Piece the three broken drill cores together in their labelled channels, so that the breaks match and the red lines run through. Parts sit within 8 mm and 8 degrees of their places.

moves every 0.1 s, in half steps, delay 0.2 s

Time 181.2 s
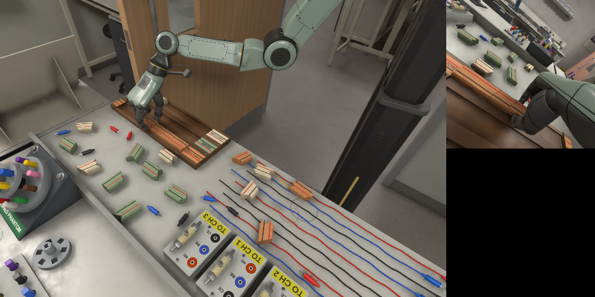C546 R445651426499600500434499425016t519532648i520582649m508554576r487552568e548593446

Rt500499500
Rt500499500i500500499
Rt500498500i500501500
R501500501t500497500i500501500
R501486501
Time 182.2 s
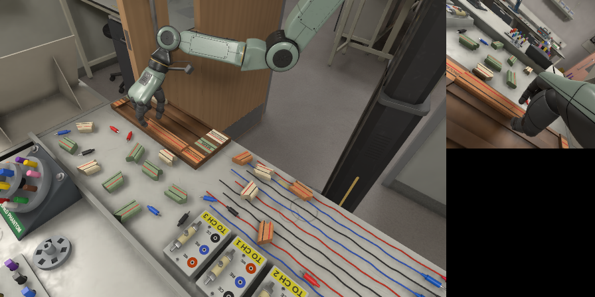C546 R448646425499600500434499425022t519528648i520585649m508554577r487552568e551594446

R594486450m500500505r500500505
R592488449r500500503
R592492449499500499500m500500502
R594494447
R595496449499502499500r500500501
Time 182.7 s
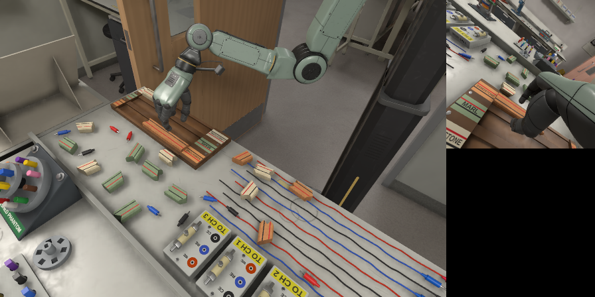C546 R472639412498600501433500426025t519526648i520587650m508552588r487549579e573602442

R595496449
R594496450
R591498450500500497500
R592500449
R592502449499502499500
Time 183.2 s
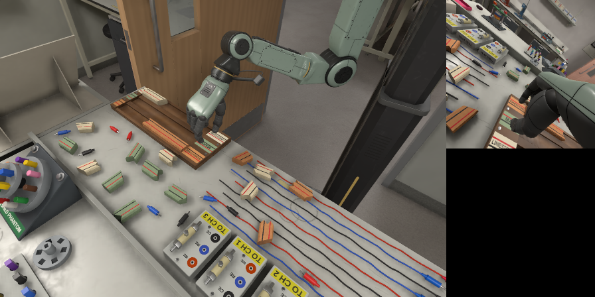C546 R498637398498600501432499427025t519526648i520587650m508552589r487549580e596604443

R593502452
R588502453
R584502455499500499500
R580504457
R576506458
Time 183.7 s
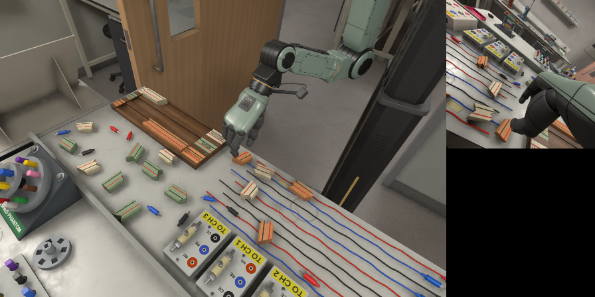C546 R523638384499600501431500428025t519526648i520587650m508552589r487549580e611602454

R572508460499502499500
R570506461
R570508461
R570512461
R568514464
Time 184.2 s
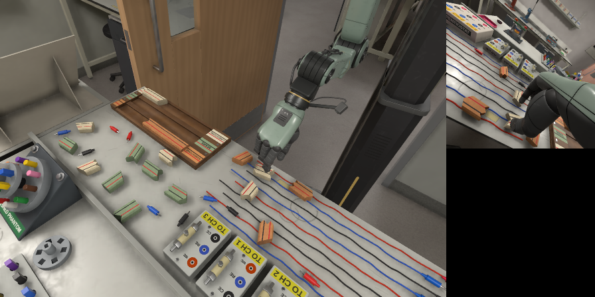C546 R544639372499600501430500429025t519526648i520587650m508552589r487549580e610600466

R558518469498500496500
R541520478
R522514488
R507508495500500500500
hold
